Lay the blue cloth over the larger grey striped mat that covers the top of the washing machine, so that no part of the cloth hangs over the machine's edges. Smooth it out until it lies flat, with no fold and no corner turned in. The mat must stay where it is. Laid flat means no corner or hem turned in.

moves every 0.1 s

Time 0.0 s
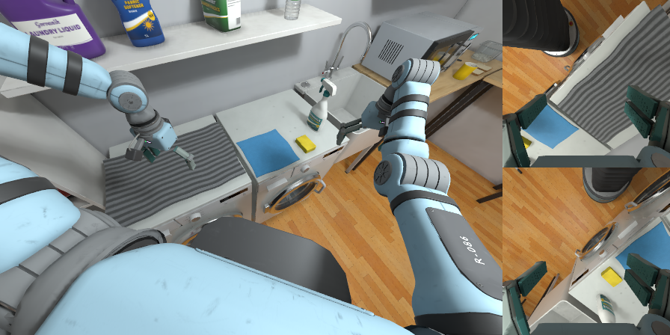C556 R592606345501600499404501530120e575568290 L442604324500600500404500529120e408506294

L500500500500500500460
L501502501501501498460
L502504502503504495460
L503507503506506492460
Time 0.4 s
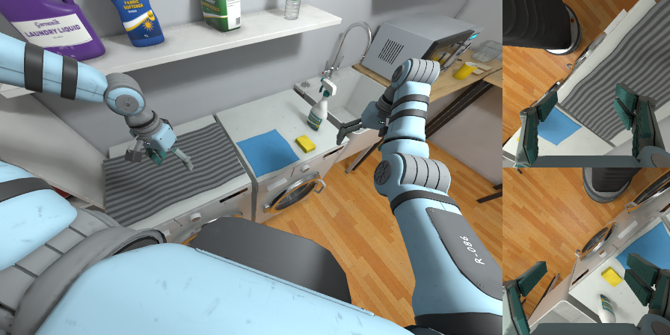C556 R591606345500600499404501530120e575568290 L442605324505600503406504533083e405509293

L503510504507507490461
L504511506508508490500
L506512506509508490500
L509513507509508490500
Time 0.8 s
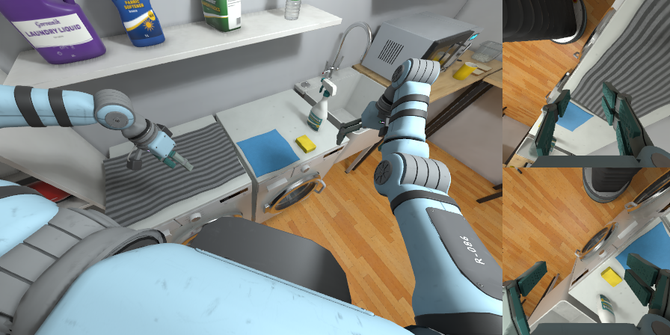C556 R592606345501600499404501530120e575567290 L445609327519597512411513543055e390529286

L511515508509508491500e480571483
L514517510510509492500e490590483
L520520512511510492500
L525523515511511493500
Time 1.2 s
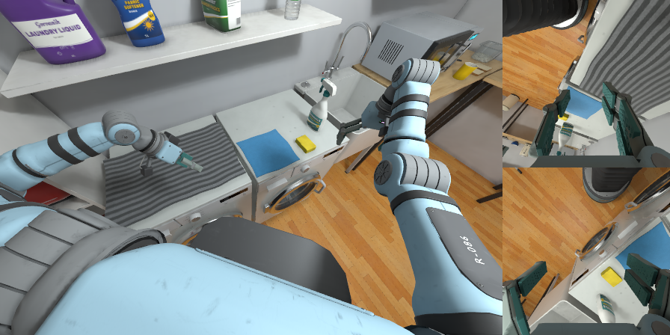C556 R592606345501600500404501530120e575567290 L451616331535591521420517557054e385563279

L529526519511511494500
L533527521511511496500
L536528521510512498500
L537527521509511500500
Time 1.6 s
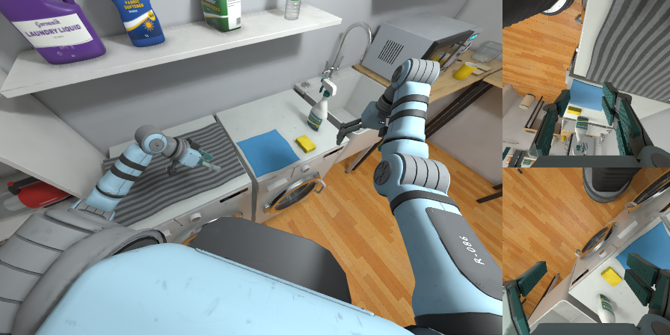C556 R592606345501600500404501530120e575568290 L466629341546584527434513574055e405599278

L538526521509511500500
L537525520508510501500
L537525520508510502500
L537524520508510503500
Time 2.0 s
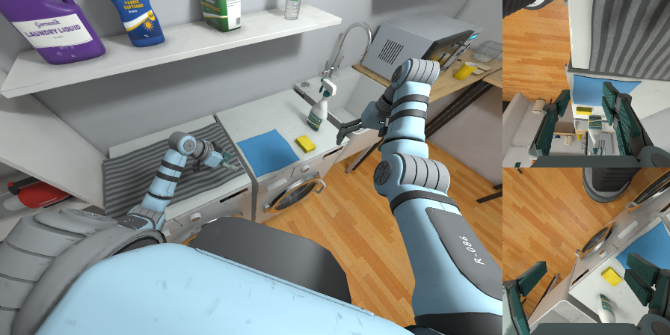C556 R592606345501600500404501530120e575568290 L480639349550582528446505584055e430613281

L537524520508510504500
L537524519508510504500
L537524519508510504500
L532520516507508504500
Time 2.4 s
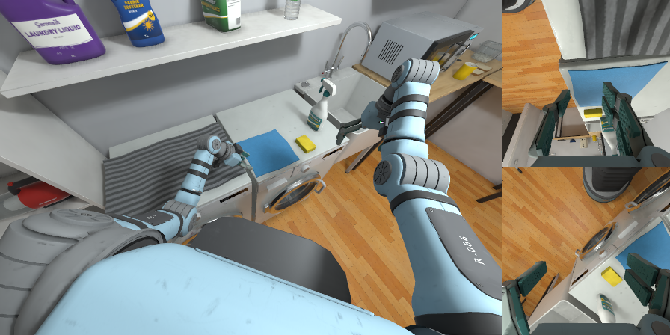C556 R592606345501600500404501530120e575568290 L498651358551582527462493592055e451615285

L523514512506506504500
L513508507
L504503503502501501500
L499500500
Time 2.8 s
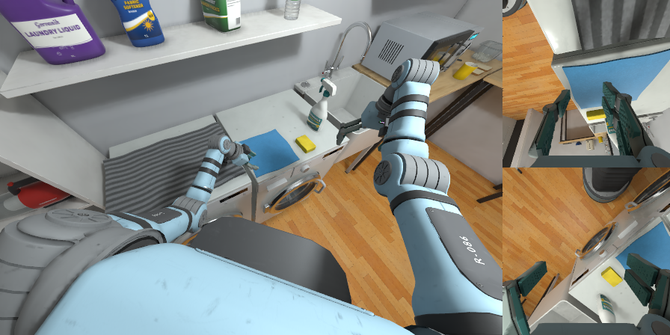C556 R591606345501600500404501530120e575568290 L503654361550582528466488593055e458614287

hold
hold
L501504501
L504509504
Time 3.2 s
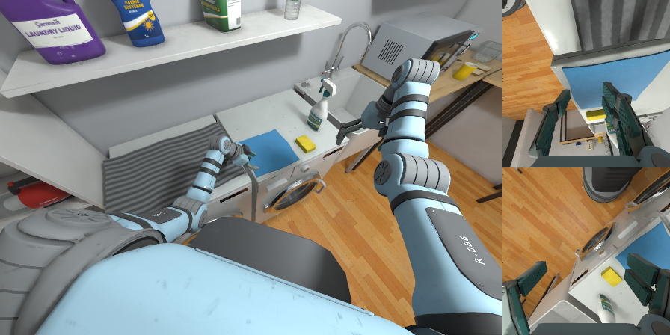C556 R592606345501600500404501530120e575568290 L503654361549582529466488593054e458614287

L507515507500502500500
L510520509500503500500
L510522509501502500500
L508520508501501500500
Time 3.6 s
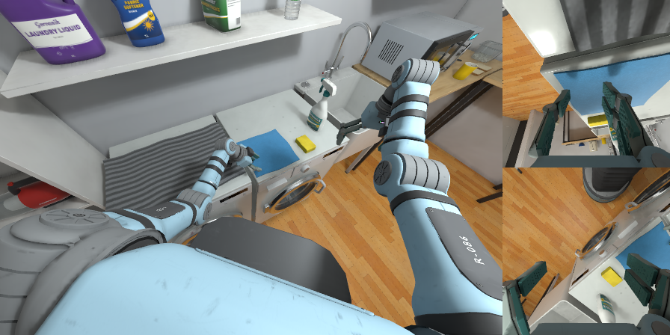C556 R592606345501600500404501530120e575568290 L507664365551582527470488595054e461611291

L504516505501501501500
L501513502
L500510500
L499507499
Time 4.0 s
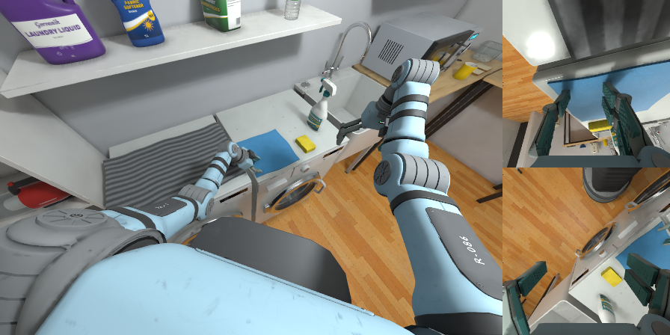C556 R592606345501600500404501530120e575568290 L508669366551582527471487595055e463609294

L499504499
L499503500
hold
hold
hold
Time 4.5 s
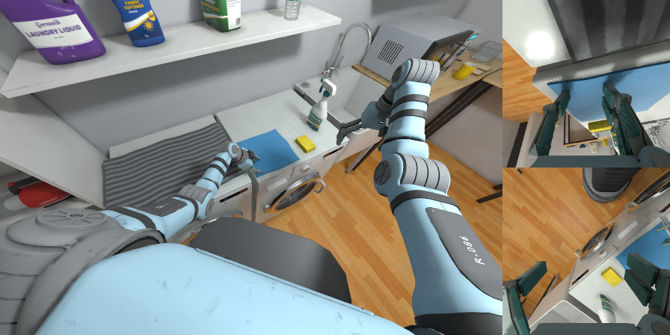C556 R592606345501600500404501530120e575568291 L508669366551582527470487595055e463609294

L499503503500501500500
L499503506501503501490
L498503508502504502500
L498503510503505502490
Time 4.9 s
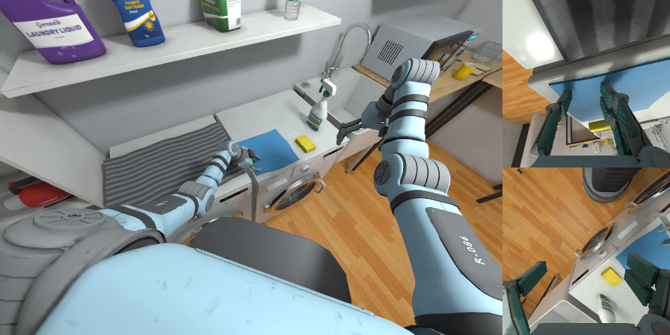C556 R592606345501600500404501530120e575568291 L508669368551582527474485595045e463607297

L499503511504506502490
L499504512504507503490
L498504512503505502490
L498503512502503502490
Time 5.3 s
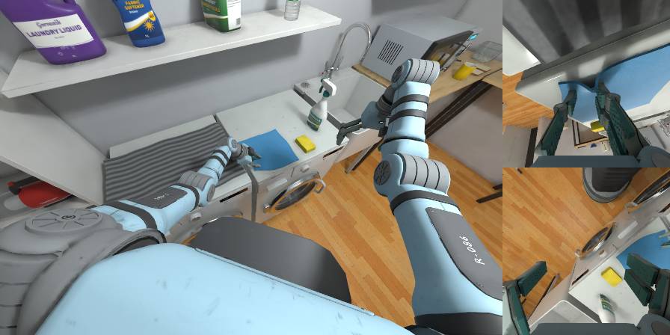C556 R592606345501600500404501530120e575568291 L508669373551582527483480596027e464602303

L498503508501501501490
L499504504500500501490
L499504500500500501490
L499504499500500500491
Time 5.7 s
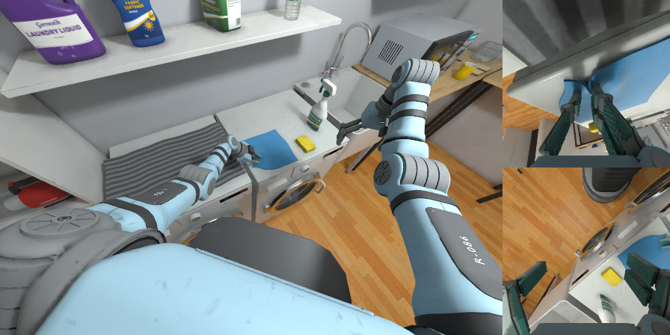C556 R592606345501600500404501530120e575568291 L507669375551582527484478596010e464600305

L500504499499500500495
hold
hold
hold
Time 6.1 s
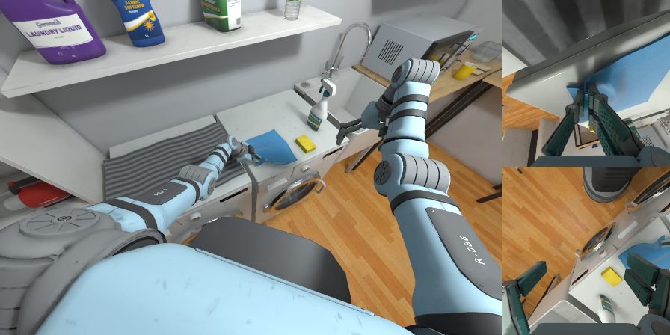C556 R592606345501600500404501530120e575568291 L507669375551582527484478596005e464600305

hold
L499504499499500500490
hold
L499503499
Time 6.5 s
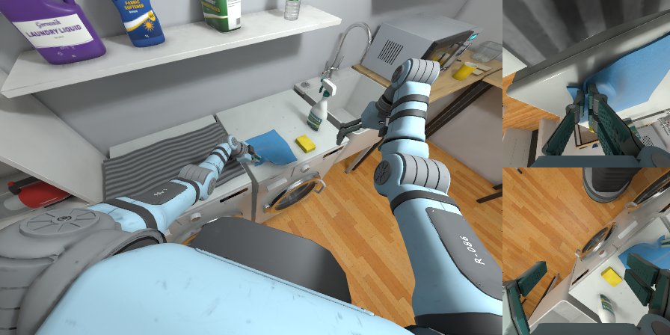C556 R592606345501600500404501530120e575568291 L507669375551582527484478596004e464600305

L499498500
L498491502
L495482506
L494476508
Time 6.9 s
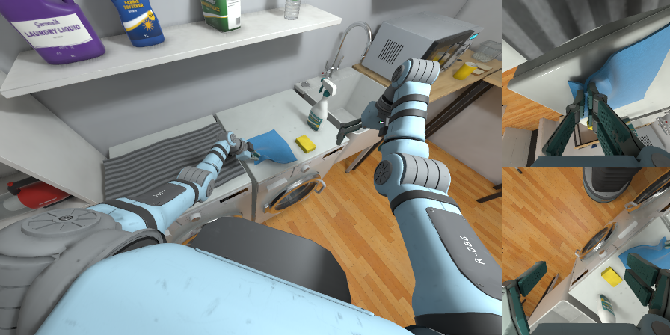C556 R592606345501600499404501530120e575567290 L506664376550582527484478596003e463601304

L494476509
L495481508
L497488505
hold
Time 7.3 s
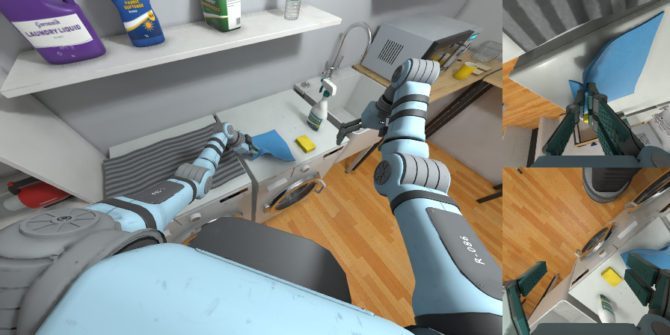C556 R592606345501600500404501530120e575568290 L504657379550582527484479596003e462600306

hold
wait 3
L497497501501500500500
L492494502502501501500
L486490503503502502500
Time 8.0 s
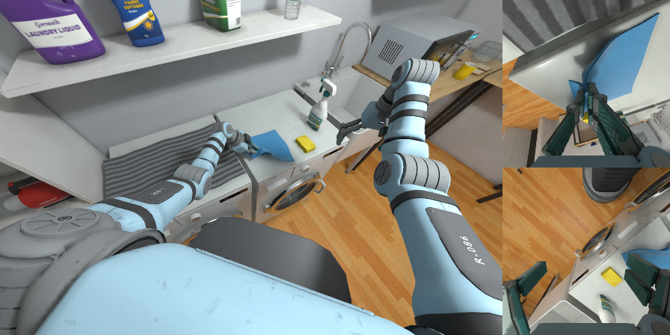C556 R592606345501600500404501530120e575568290 L503656379550582528485477596003e461600305

L480486505504502503500
L475482507505502504500
L472480507506503504500
L470480507507504505500
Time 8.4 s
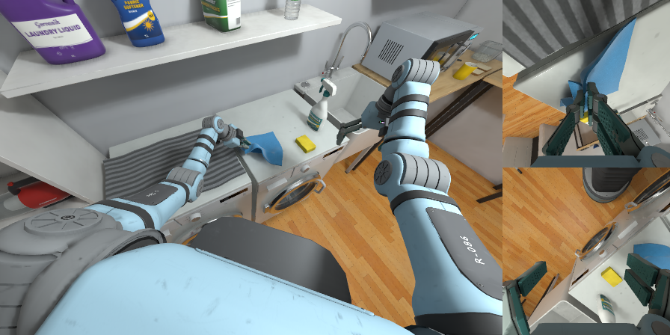C556 R592606345500600499404501530120e575567290 L493648382546582533489469594003e455602304

L471482506507504505500
L473491503507504505500
L475501498507505506500
L476511493508506507500
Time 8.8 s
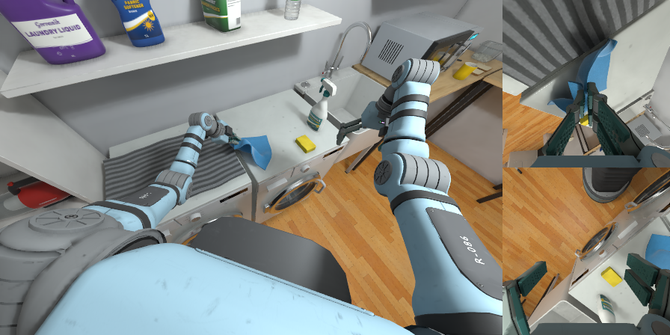C556 R592606345500600499404501530120e575567290 L481644383542582538498459591003e447604302

L477519488507506507500
L480519487507505506500
L482514488506504506500
L486509490504504505500
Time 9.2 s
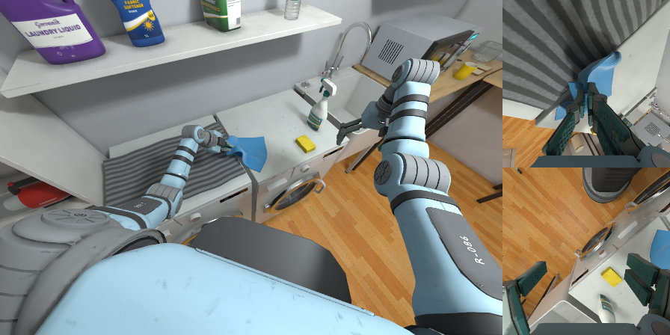C556 R592606345500600499404501530120e575567290 L473651378537582544508450586003e440609294

L490504494502503503500
L495502497501501502500
hold
L500500500
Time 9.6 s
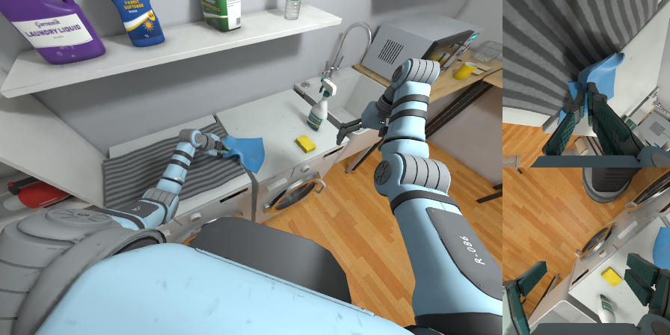C556 R592606345501600500404501530120e575568290 L470653376536582545512449585003e438610292

hold
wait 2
L501498494
L503496488
L505495481
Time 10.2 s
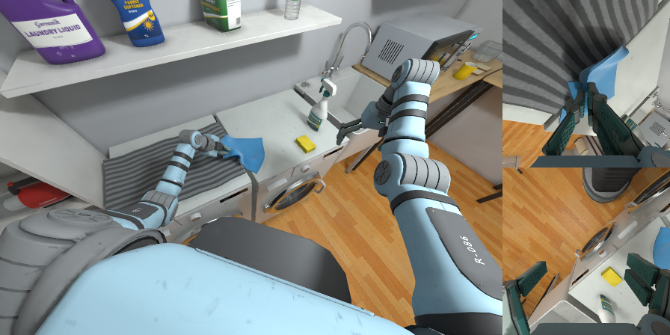C556 R592606345501600499404501530120e575568290 L470652374535582545512449585003e438611289

L506494476
L506495478
L505497484
L503499492
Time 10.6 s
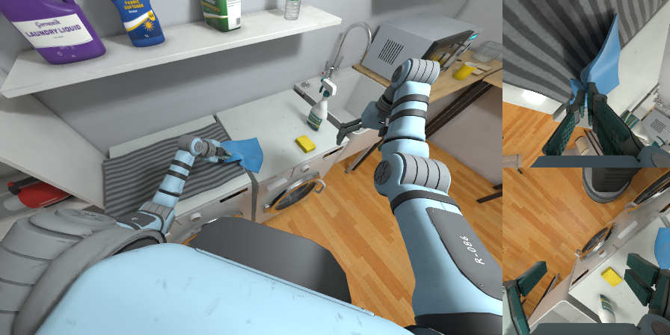C556 R592606345501600500404501530120e575567290 L472649366535582545512448585003e436614283

hold
hold
hold
hold
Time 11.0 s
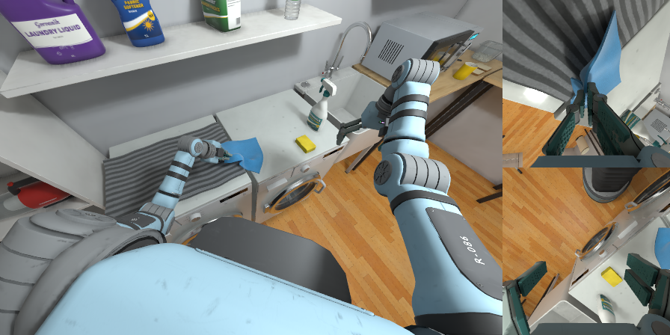C556 R592606345501600499404501530120e575568290 L473650365536582544512449585003e436614282

hold
hold
hold
hold
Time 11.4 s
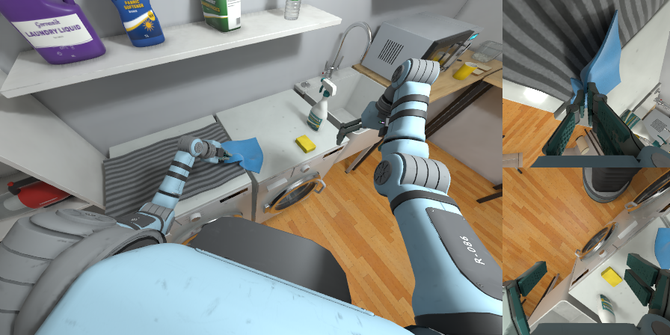C556 R592606345501600500404501530120e575568290 L473650365536582544512449585003e436614283

L499499500
L496499498501500501500
L493499496502500502500
L486499493503500503500
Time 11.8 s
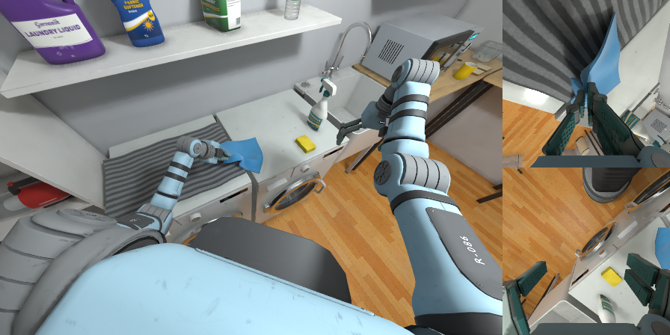C556 R592606345501600499404501530120e575568290 L471649364535582546512448584003e434614281

L479499490503500505500
L473499488503499506500
L470499487504499507500
L468500488504500508500
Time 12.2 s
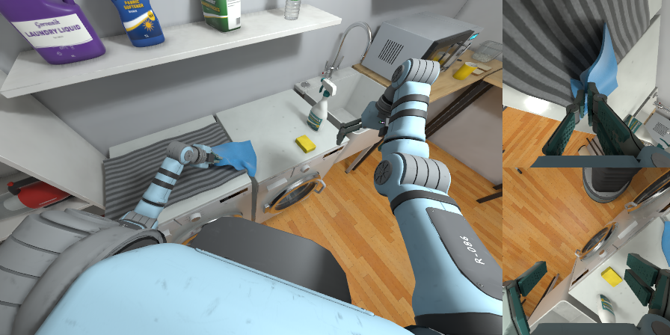C556 R592606345500600499404501530120e575567290 L461649359527582550516445582003e424613275

L468501489504500508500
L470501491504500508500
L475501493503501507500
L481502495502501505500
